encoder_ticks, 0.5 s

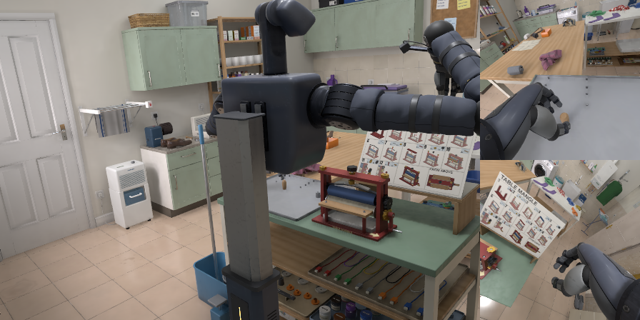R joints 59 78 -19 128 83 -100 42, 411 -344 513, 0 0 -100, 100 -1 0, 15, tips 15 32 124, 24 62 125, 6 62 125, -10 40 66, -22 39 59. L joints 41 59 -68 59 81 -16 36, 602 500 82, 21 -36 -91, -86 -51 0, 21, tips 15 -22 124, 15 -72 125, 6 -43 74, -10 -40 66, -21 -39 60. Torso joints 905. Base. Camera -815 -800 701, 63 73 -26, 74 -67 -8
2719,2939,1833,3506,2997,914,2526,15,15,32,124,24,62,125,6,62,125,-10,40,66,-22,39,59,2519,2722,1270,2721,2971,1862,2459,21,15,-22,124,15,-72,125,6,-43,74,-10,-40,66,-21,-39,60,905,0,0,2048

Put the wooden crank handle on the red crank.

2719,2941,1834,3507,2999,915,2527,16,16,32,124,24,62,125,6,62,125,-10,40,65,-21,39,59,2482,2650,1325,2610,3122,1878,2249,21,15,-22,124,15,-72,125,6,-43,74,-10,-40,66,-21,-39,60,905,0,0,2048
